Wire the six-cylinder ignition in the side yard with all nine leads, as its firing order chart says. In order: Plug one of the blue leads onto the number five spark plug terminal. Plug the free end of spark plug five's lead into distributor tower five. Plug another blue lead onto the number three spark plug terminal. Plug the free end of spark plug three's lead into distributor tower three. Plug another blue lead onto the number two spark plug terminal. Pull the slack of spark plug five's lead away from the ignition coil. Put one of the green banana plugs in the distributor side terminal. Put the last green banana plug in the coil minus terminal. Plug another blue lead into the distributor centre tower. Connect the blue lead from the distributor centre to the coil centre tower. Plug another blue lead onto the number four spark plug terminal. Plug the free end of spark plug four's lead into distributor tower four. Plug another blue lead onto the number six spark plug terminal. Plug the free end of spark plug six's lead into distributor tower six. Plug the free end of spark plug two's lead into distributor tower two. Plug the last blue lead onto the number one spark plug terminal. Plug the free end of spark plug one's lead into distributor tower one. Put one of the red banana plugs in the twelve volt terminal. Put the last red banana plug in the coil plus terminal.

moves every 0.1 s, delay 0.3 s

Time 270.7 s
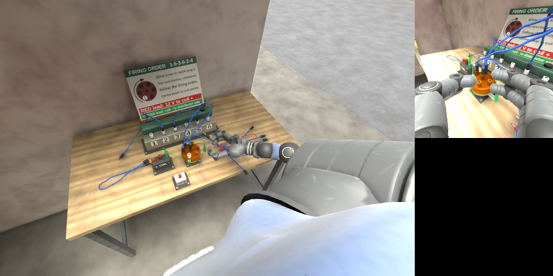C551 R503680388409526533534500594026t500475658i515524660m485524660e655635280 E462550

R529490522510518483500
R532489525512520482500e497507477
R533490525513521482500e489517473
R533492525514521482500e478530469
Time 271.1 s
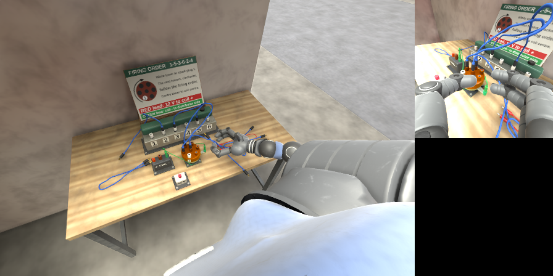C551 R512678395421536550548485586026t500475658i515524660m485523660e656634274 E462550

R533493525514522481500e466542466
R531495522512521482500e455549467
R529499520511519483500e445554468
R525503516507517483500e441552476
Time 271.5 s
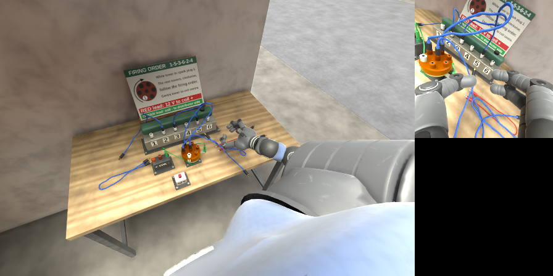C551 R529674409456540580564451559026t500475658i515524660m485523660e648645262 E462550

R521506511503516482500e440548485
R519508509500515482500
R514512503495513484500
R506516494488509488500
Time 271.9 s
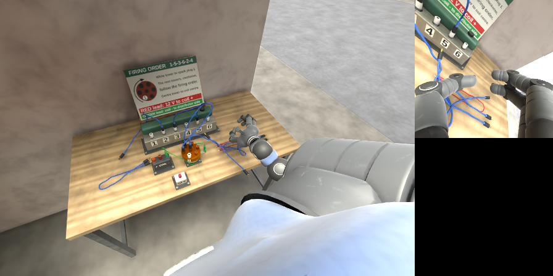C550 R541674417484538591562431539026t500475658i515524660m485523660e625665252 E462550

R502517490484507490500
R501519486482506492500
R500522481481505497500
R500524478481505502500
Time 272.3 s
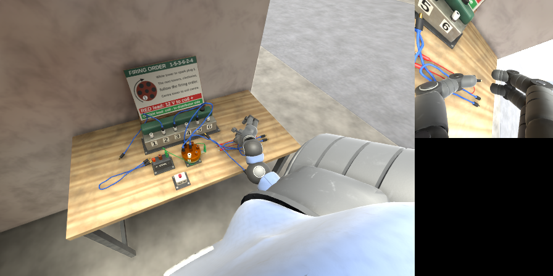C550 R548681416507549587552424539026t500475658i515524660m485523660e604679254 E462550

R502526473480505506500e488506518
R503530468478505509500e473510501
R503530467479505512500e450516489
R502528467481505513500e446515488
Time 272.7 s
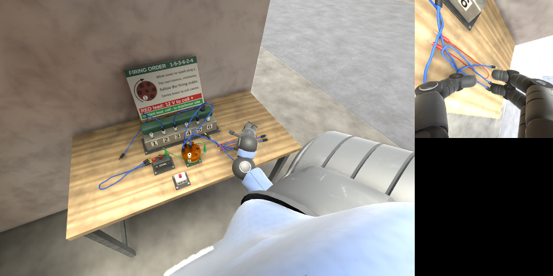C551 R550694406513574566555439557026t500475658i515524660m485523660e593684258 E462550

R502528468481505514500e456510492
R503528468481506515500e459507494
R503527469483506515500e465505496
R502522473486504513500e479503499
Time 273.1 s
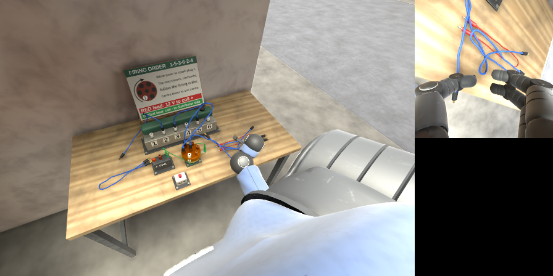C550 R550706393501589545567466566026t500475658i515524660m485523660e568691251 E462550

R502514481490503509500e492501502
R501506491494502504500e501500503
hold
hold
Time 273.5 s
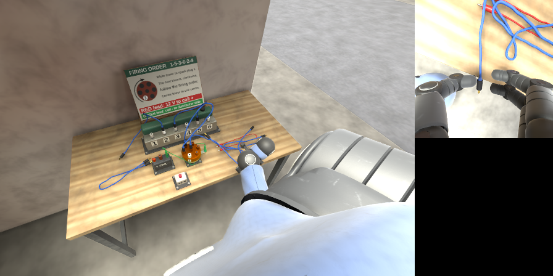C551 R551717380484596524575496566026t500475658i515524660m485523660e555693249 E462550

R501506499501499500500
R502514499502498501500
R500518499502499502500
R499516499502499501500
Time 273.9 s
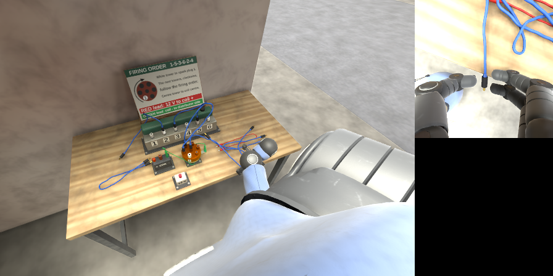C550 R551719379482596521576500565026t500475658i515524660m485523660e553693249 E462550

R499512499
R500507498
hold
hold
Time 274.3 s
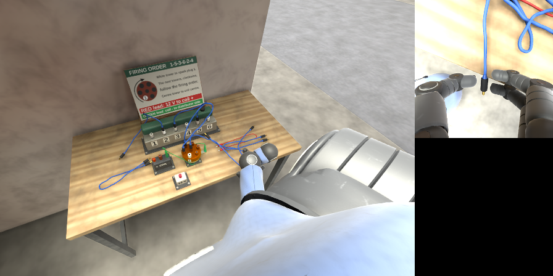C551 R552727379479595524574500567026t500475658i515523659m485523660e537693250 E462550

R500502499i500502502
hold
Rt500503500i500498502m500497500
R500503498t500505500i500497502m500496500
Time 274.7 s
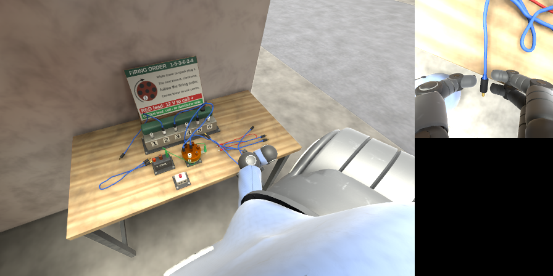C550 R552727379480595524574499567025t500475658i515522658m485523660e537693250 E462550

R501503498
R500503498t500504500i500497502m500496500
Rt500503500i500498502m500496500
Rt500503500i500498502m500496500
Rt500503500m500496500
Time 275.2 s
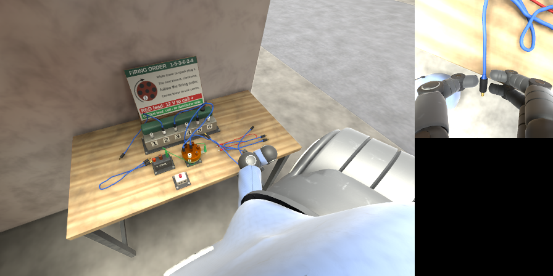C550 R553727379480595524574499567017t500480658i515519658m485519660e536693250 E462550

Rt500498500i500498502m500496500
Ri500498503m500501500
Rm500501500
Rt500501500i500503503m500499500
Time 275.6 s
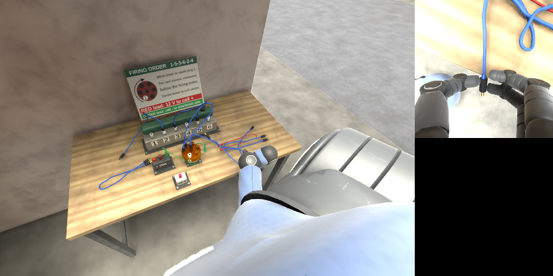C550 R553727379480595524574499567012t500482659i515517657m485516660e536693250 E462550

Rt500505498i500501501m500496499
Rt500509496i500498500m500493497
Rt500510495i500495499m500492496
Rt500506497m500494497
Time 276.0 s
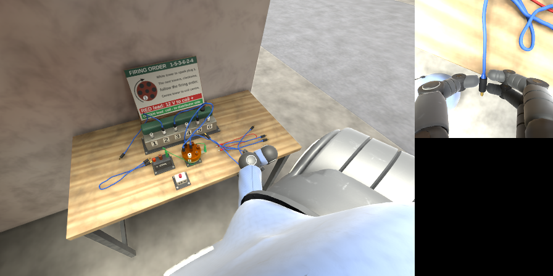C550 R553727379480595524574499567013t500480659i515517658m485516660e536693250 E462550

R499498498t500506497m500493497
R499493498i500497501
R499488498
R500484499t500504499i500499501m500495499
